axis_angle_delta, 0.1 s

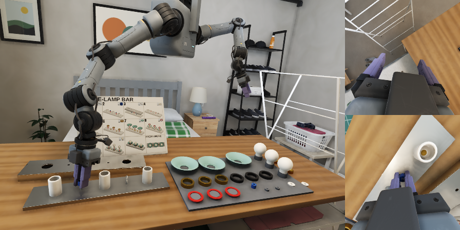R 3 -716 40, 0 -19 -98, -100 1 0, 16. L 439 298 287, 48 12 -87, -4 -99 -16, 91. Base. Camera 486 -1129 446, -37 89 -26, 91 40 8

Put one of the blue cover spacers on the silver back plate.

right position: 0.0 0.1 -0.6; rotation: 0.90 -0.24 0.36 0.1; gripper: 1.1
left position: 0.0 0.0 0.0
base: 0.0 0.0 0.0
